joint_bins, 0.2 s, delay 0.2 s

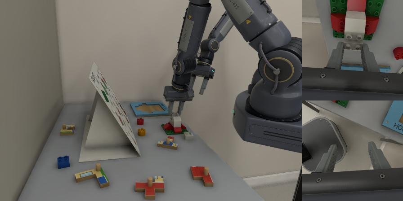R joints 12 29 24 129 -42 21 -22, 365 -94 144, 13 32 -94, 93 -37 0, 56. L joints -18 45 -9 122 -15 4 -26, 409 72 75, 19 -25 -95, 79 61 -1, 31. Torso joints 575. Base. Camera 145 879 367, 41 -87 -28, -90 -43 4

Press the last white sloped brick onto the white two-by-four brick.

128 128 128 128 128 128 128 129 128 129 128 128 128 127 128 0 128 128 128 128
